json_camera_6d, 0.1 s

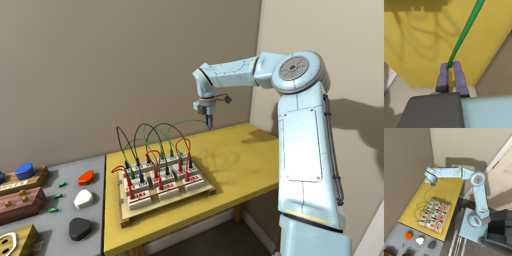R 74 -16 737, 12 88 46, -58 -31 76, 10. Camera 426, -4 -91 -41
{"arm": {"position": [0.074, -0.016, 0.737], "rotation": [-0.808, 0.355, -0.470, -0.576, -0.311, 0.756], "gripper": 0.010}}

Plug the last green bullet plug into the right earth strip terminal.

{"arm": {"position": [0.061, -0.024, 0.723], "rotation": [-0.796, 0.223, -0.562, -0.605, -0.302, 0.737], "gripper": 0.000}}
